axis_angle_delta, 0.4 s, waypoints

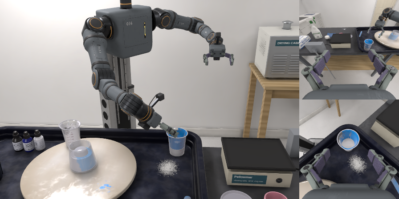R 617 -232 147, 1 69 -72, 100 -1 0, 106. L 527 198 300, 68 -68 -26, -71 -71 0, 106. Camera 1354 -897 748, -71 56 -43, 63 77 -3

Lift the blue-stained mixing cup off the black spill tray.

right position: -0.4 2.7 -4.1; rotation: 0.99 0.00 -0.17 2.8
left position: 0.0 0.0 0.0
